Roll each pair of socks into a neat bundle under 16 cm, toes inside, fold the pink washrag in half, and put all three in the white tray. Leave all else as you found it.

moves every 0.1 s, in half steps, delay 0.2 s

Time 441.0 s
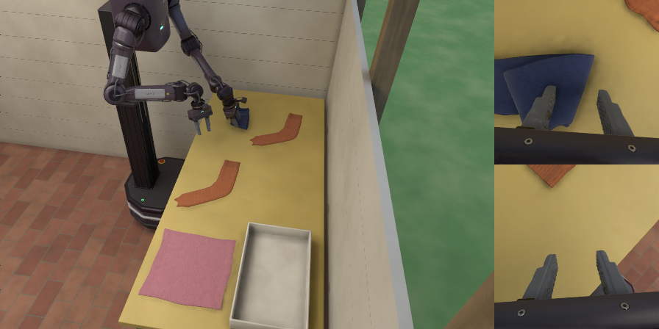C543 R460793623517595475420498441045e364731613 L503816674533594512479520404049e436730734

L499504508
L502498518500500500460
L504496524500500500460
L504496526500500500464
L500496518
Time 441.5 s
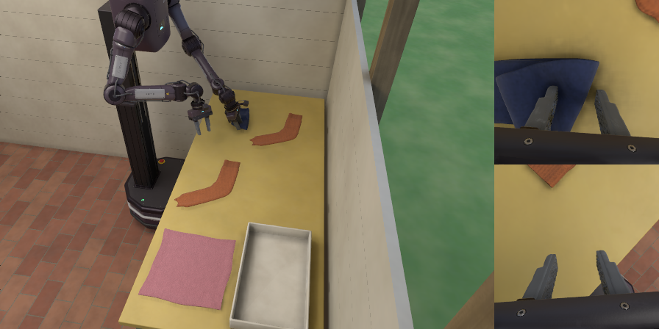C543 R460793623517595475420498441045e364730612 L505819676533594513481520404022e436730735

L499498510
hold
hold
hold
R498498504500508500500 L499486510498498500500
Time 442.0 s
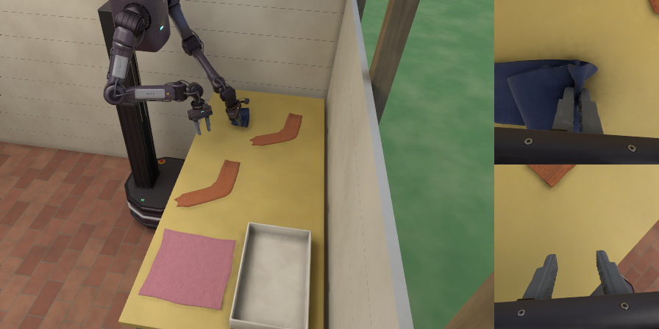C543 R460793623517595475420498441045e364731612 L505818678533594513481519404006e436731738

R498498504500518500500 L498468518494498501500
R498498504500530498500 L499446530488496501500
R498498504502538498500 L500434542484494503500
R496498502502532498500 L499450554480492504500
R496498502500522500500 L501478560478492504500
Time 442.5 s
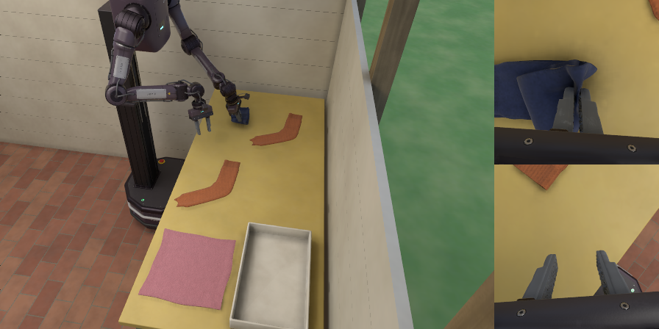C543 R460793623512595473409500459045e367731612 L505808684531595506483511402006e431735749

R498498502500512500500 L501514558480492502500
L501540552480492500500
R498500500 L502542540484492501500
L500528526490494501529
L499512514494498501500
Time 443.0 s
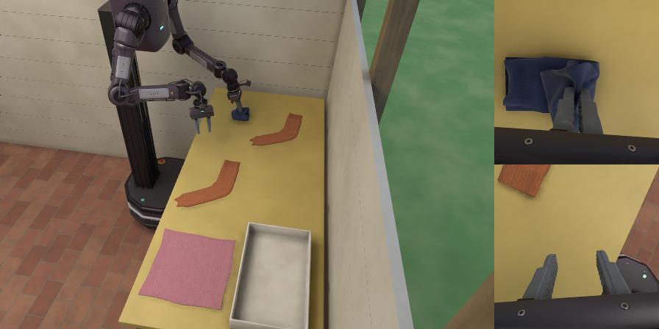C543 R459793623509596472405500469045e368732613 L506811698529595491490493401006e418738755

L497500506
L496492502
L496490502500500498521
L494482503
L490470501502500500504
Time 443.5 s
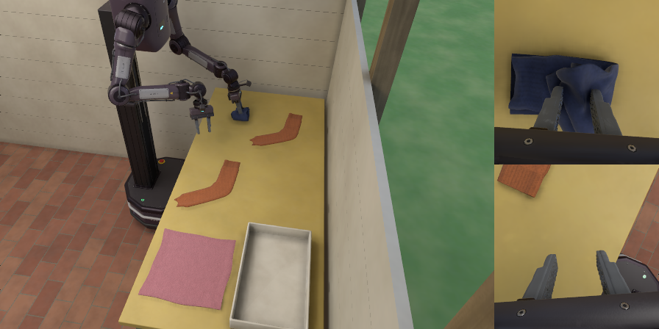C543 R459793623509596472405500469045e368732613 L506812700529595488492489401041e416739756

L483464492512500499500
L476466480522500498500
L475482466532500499500
L478498456540500498500
L483502464534500497500
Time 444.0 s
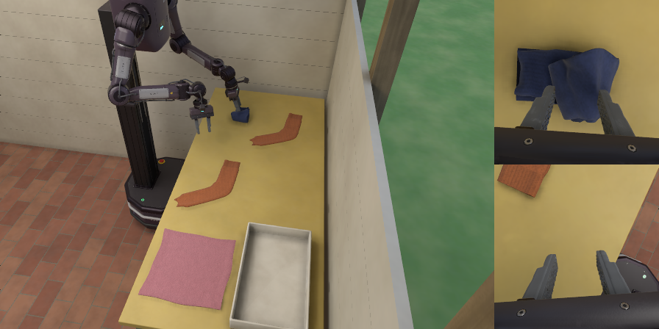C543 R459793623509596472405500469045e368732613 L501805697530595499492501400050e422737758

L488500477522500498503
L491500489512500499500
hold
hold
L498500504498500500503
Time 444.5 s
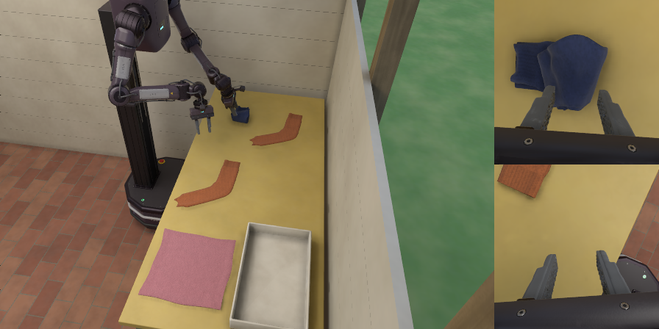C543 R459793623509596472405500469045e368732613 L498805690532592521492525404050e433734752

hold
hold
hold
hold
hold
hold
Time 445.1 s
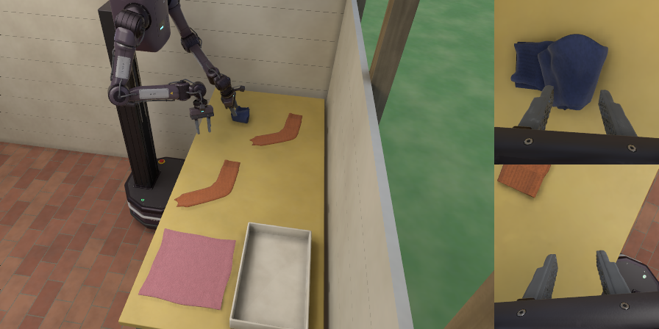C543 R459793623509596472405500469045e368732613 L498805690532593521492524403053e432734753

R500498504
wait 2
R498498502
hold
L500500500
L504508498
L510520497
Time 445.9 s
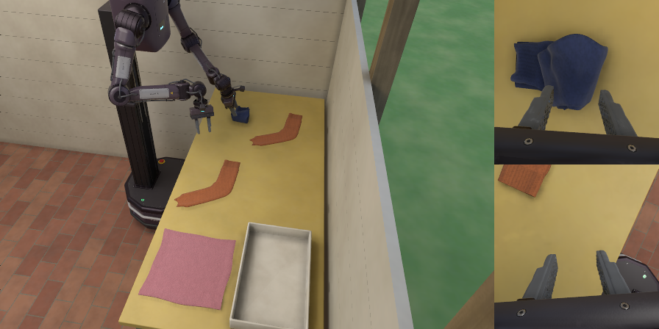C543 R459793624509596472405500469045e368732613 L498806690532593521492524403053e433734752

L518534496502502500500
L525544492
L523544492500502500500
L515536493
L508522499
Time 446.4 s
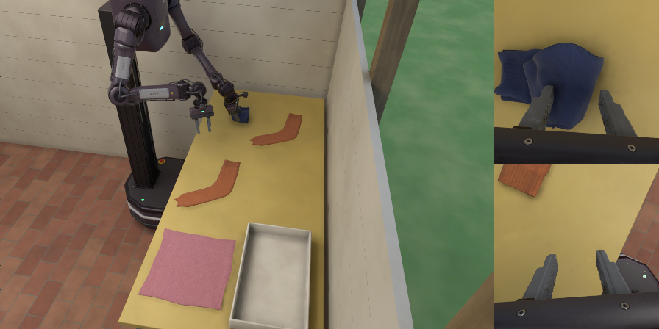C543 R459793623509596472405500469045e368732613 L504817688531593521491525404053e435733744

L502510502500500500477
L499502512
L500496522498500500460
L502494528498500500460
L502496526500500500490
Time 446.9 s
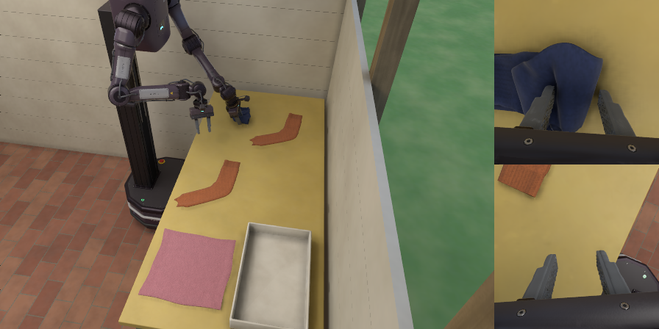C543 R459793623509596472405500469045e368732613 L505818690531593521491525404029e436732743

L500498518500500500490
L499498508500500500493
L498500504500500500493
L498500502500500500490
L498500502500500500490
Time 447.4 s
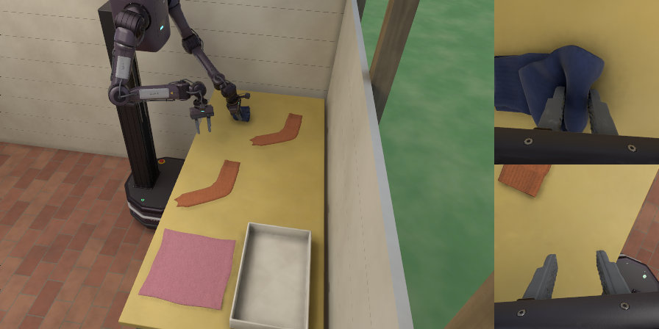C543 R459793623509596472405500469045e368732613 L506818692531593521491525404026e435733746

L498498502500500500492
L498498502500500500495
L500500502500500500495
L500500502500500500495
hold
hold
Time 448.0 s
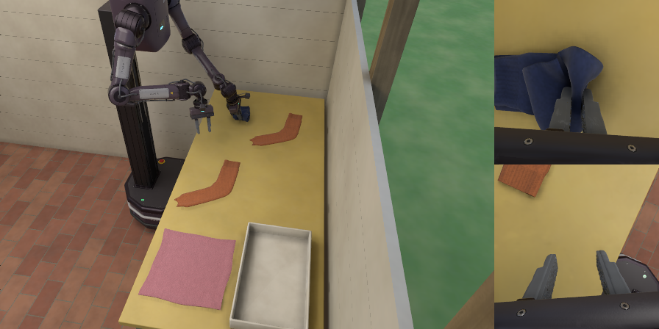C543 R459793624509596472405500469045e368732613 L506818693531593521491525404011e435733746

hold
L499490508496502500500
L499478516492502499500
L500462526490500499500
L501448536488500501500
L502444548484500503500
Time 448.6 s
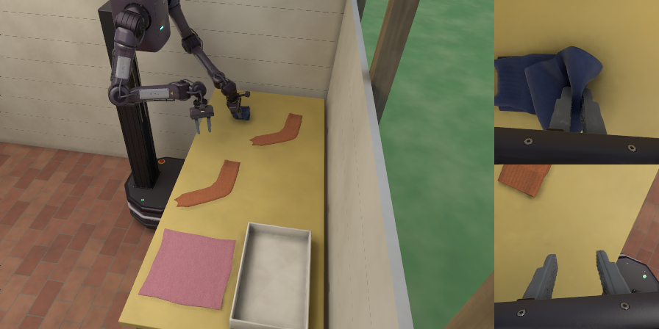C543 R459793623509596472405500469045e368732613 L506814694532593517490522403011e432734752

L503450556482498502500
L505470561480498500500e447510533
L507490563480500500500
L505514561480500502500
L503532554480498502500
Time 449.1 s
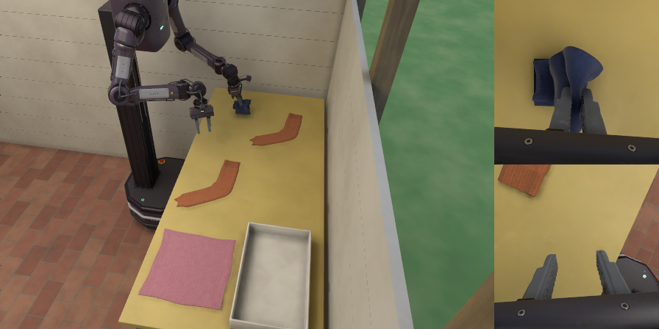C543 R459793624509596472405500469045e368732613 L507803711530595500490503401010e418738763

L502540550482498500500
L502538546484500501500
L501528536486500501500
L500516524490500501525
L499504512
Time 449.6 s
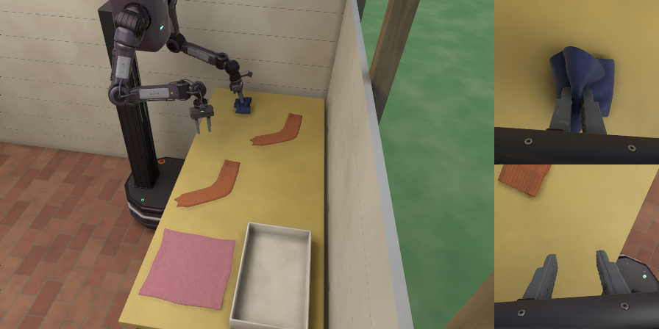C543 R459793624509596472405500469045e368732613 L508812724529595485491487401010e410739761

L498498504
hold
hold
L498498500500500500497
L498498500500500500490
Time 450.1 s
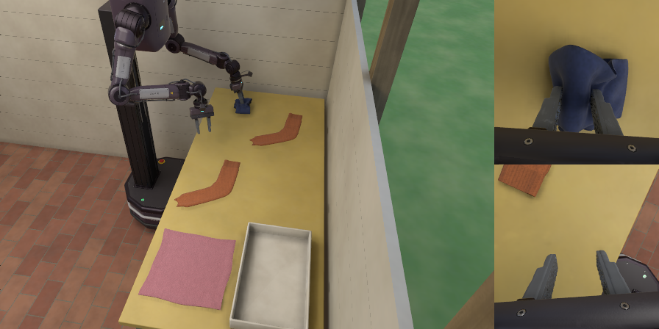C543 R459793624509596472405500469045e368732613 L508813725528594483491485402035e409739760

L498498500500500500490
L498498500500500500490
hold
L500498502500500500510
hold
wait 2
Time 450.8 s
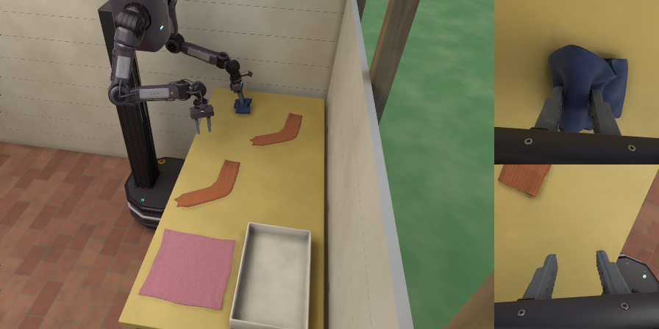C543 R459793624509596472405500469045e368732613 L508813725528594483491485402035e410739760

L492478501500498498507
L484454505500498498508
R498498504 L483434507502502500500
R499498510 L493424505506506501500
R505500533 L525436492512518499500
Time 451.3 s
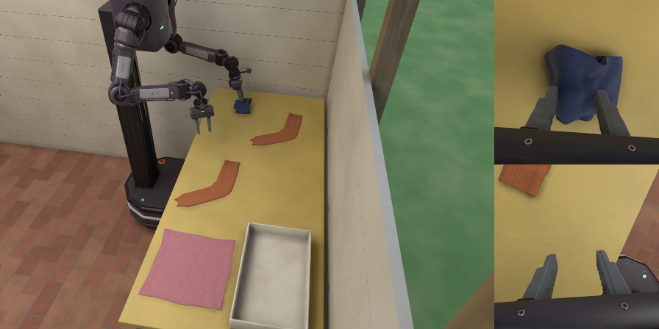C543 R459793624509596472405500469045e368732613 L506802726529594484490486401043e405739760

R509500557 L554456477516526497500
R515500580 L558476475516524497500
R516500596 L544488480514518497500
R513498602 L521492492508510497500
R511498601 L502494500502504498500
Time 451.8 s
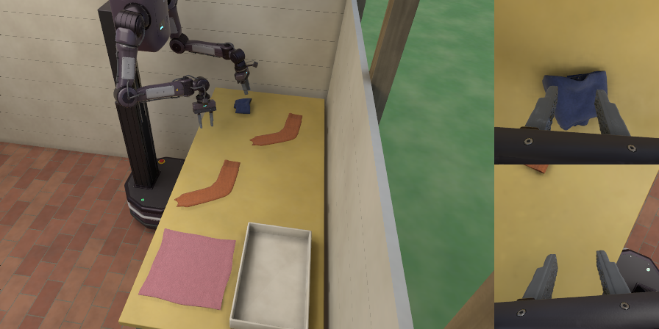C543 R463793641509595472405500469045e380733611 L517793721528596491473499404043e419738759

R509498599 L496496502
R512498593
R512498571
R508498547
R500500520
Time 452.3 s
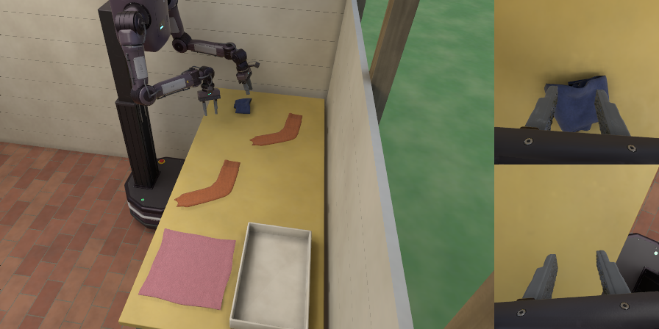C543 R467793667509595471405500469045e396736620 L518793721529595491471500404043e420738760

R498500504
hold
R496498500
hold
B505500500
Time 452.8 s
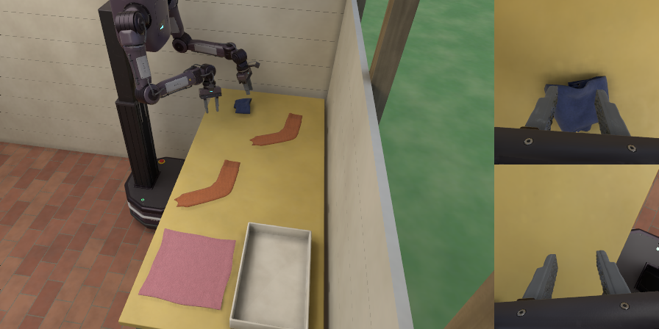C543 R467793669509596472405500469045e397736621 L518793721529595491471500404043e420738760

B513499500
B522498500
R506502497500500500500 B531497500
B538496500
B543495500
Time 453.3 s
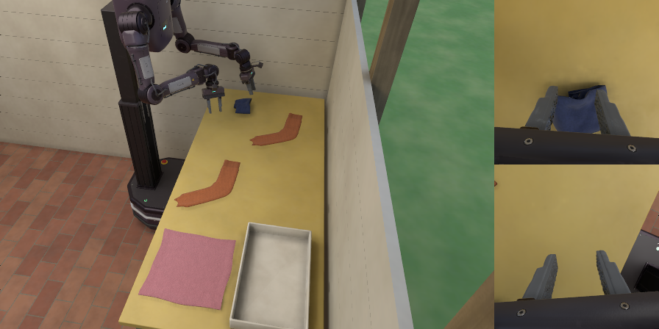C543 R475793667510595472405500469045e406736619 L526792719529595491471500404043e429738757

B546495500
B548496500
R494498501 B548496500
B546496501
B543496501
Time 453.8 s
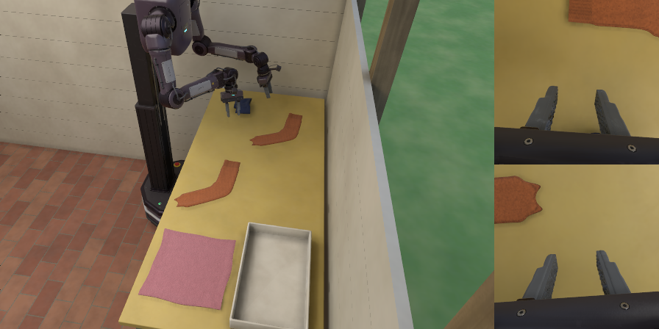C543 R503793659509595472405500469045e431736612 L554793711529595491471500404043e453738751

B538496500
B531497500
B522498500
B513499500
hold
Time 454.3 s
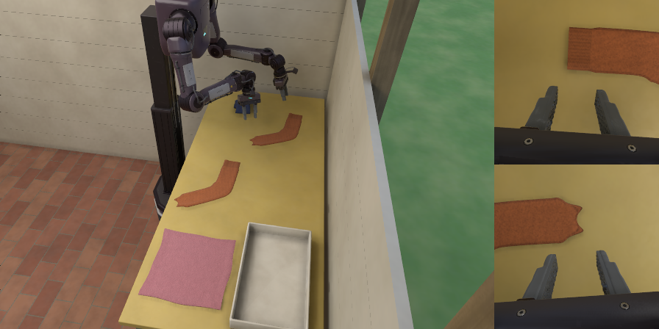C543 R520793655509596472405500469045e450736607 L571793707528595492471500404043e471738746

hold
hold
hold
hold
hold
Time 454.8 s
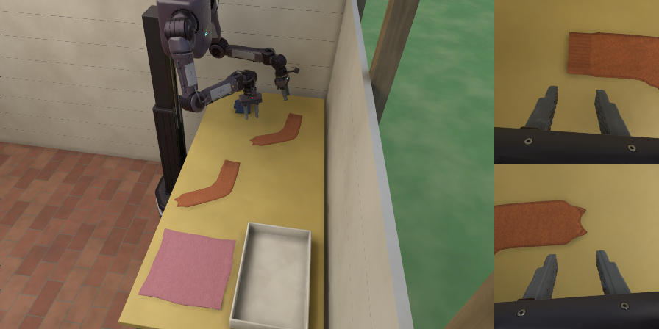C543 R519793655510595472405500469045e451736607 L570793707529595491471500404043e473738746

hold
hold
R496500500 L498500500
R501516494 L506514501
R505536486 L516534497
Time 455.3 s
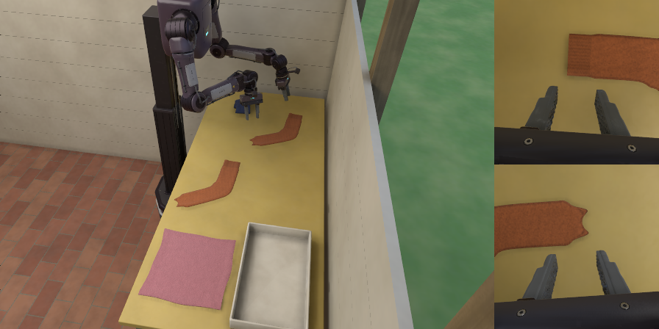C543 R520793655510595472405500468045e451736607 L571793707529595491471500404043e473738746

R508562475 L529562495500498500500
R511580467500502500500 L539580495
R511580467 L539580495
R508568473 L533568495
R502548478 L521546494
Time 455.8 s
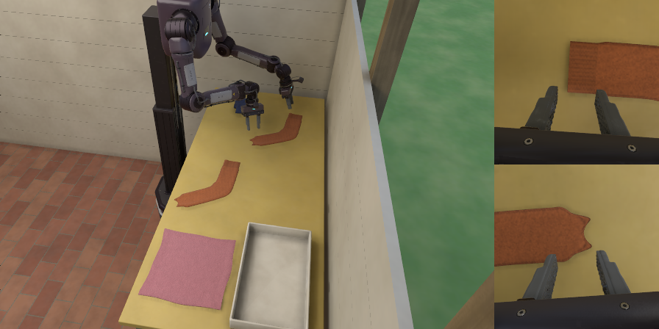C543 R523810648509595471405499469045e449737610 L580810706528596492472500404043e484734745

R499528486 L510526495
R499512494 L502510498
L498502500
hold
hold
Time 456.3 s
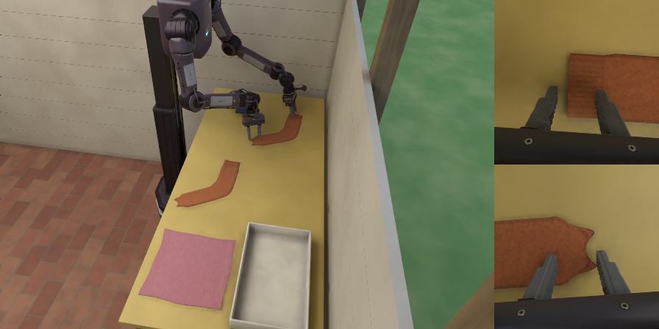C543 R524818645509595472405500469045e449737611 L583818706529595492472500404043e490732742

hold
hold
R500498498
hold
R498498498
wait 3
R500508496 L504506498500498500500
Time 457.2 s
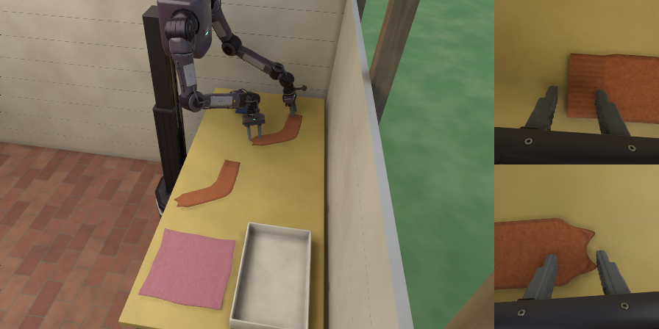C543 R524818644509595472405500469045e448737611 L583818705529595492472500404043e490732742

R503516492502502500500 L508514499
R503516492 L506514497
R500512498500500500482 L502510496500500500482
R506506503 L497504492
R514504503500500500460 L491504485500500502460
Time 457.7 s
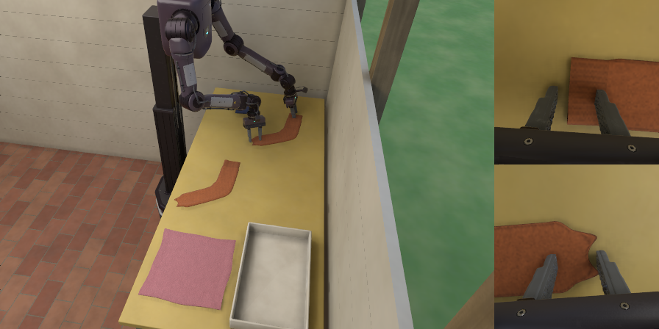C543 R525821643509596472405500470045e449738612 L585821705529595492473500404043e493731740

R520504506500500500460 L492504481500500502460
R520504506500500500460 L492504481502500500460
R508504501500500502490 L493504491502500500470
R498504498500500502493 L494504499
R494504497500500500495
